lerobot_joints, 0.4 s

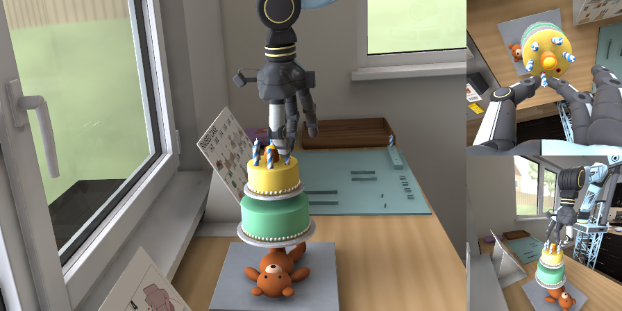R joints -62 50 -33 68 23 71 113, 659 558 1093, 2 -6 -100, 11 -99 6, 7, tips 0 -17 176, 30 96 176, 0 13 178, -30 95 176. Torso joints 557. Camera 235 1447 1398, 51 -81 -31, -86 -51 -9
{"j1.pos": -61.6, "j2.pos": 49.8, "j3.pos": -33.5, "j4.pos": 67.7, "j5.pos": 22.8, "j6.pos": 70.9, "j7.pos": 113.5, "grip.pos": 4, "thumb_x.pos": 0.0, "thumb_y.pos": -16.8, "thumb_z.pos": 175.6, "index_x.pos": 30.3, "index_y.pos": 96.2, "index_z.pos": 176.0, "middle_x.pos": 0.0, "middle_y.pos": 13.4, "middle_z.pos": 178.0, "ring_x.pos": -30.3, "ring_y.pos": 94.8, "ring_z.pos": 176.0, "t1.pos": 557.4}

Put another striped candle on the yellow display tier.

{"j1.pos": -61.6, "j2.pos": 50.1, "j3.pos": -33.3, "j4.pos": 67.9, "j5.pos": 22.9, "j6.pos": 70.3, "j7.pos": 113.5, "grip.pos": 4, "thumb_x.pos": 0.0, "thumb_y.pos": -17.7, "thumb_z.pos": 175.5, "index_x.pos": 30.3, "index_y.pos": 96.0, "index_z.pos": 176.1, "middle_x.pos": 0.0, "middle_y.pos": 14.4, "middle_z.pos": 178.0, "ring_x.pos": -30.3, "ring_y.pos": 94.5, "ring_z.pos": 176.2, "t1.pos": 557.3}
